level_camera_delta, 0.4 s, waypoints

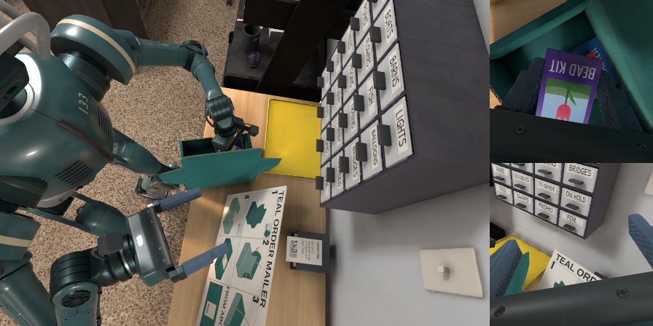R -19 458 64, 90 7 43, 43 -36 -83, 110. L 51 796 334, 27 94 -21, -51 -5 -86, 54. Base. Camera 917, 10 93 35, 99 -10 0

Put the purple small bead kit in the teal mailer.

R500500500 L485507494505507498490
